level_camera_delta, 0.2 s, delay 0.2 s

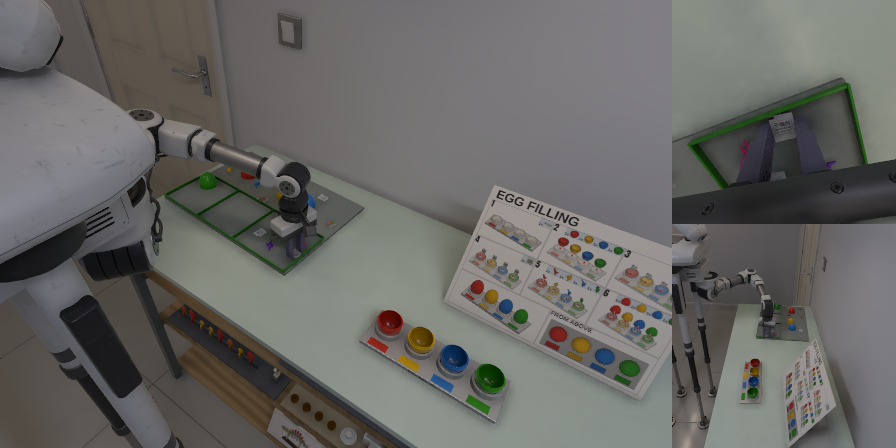R -74 739 750, 0 100 0, -72 0 -70, 23. Base. Camera 761, 3 65 76, 100 -5 0

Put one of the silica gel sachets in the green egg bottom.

R504460496500500500497 B500500500
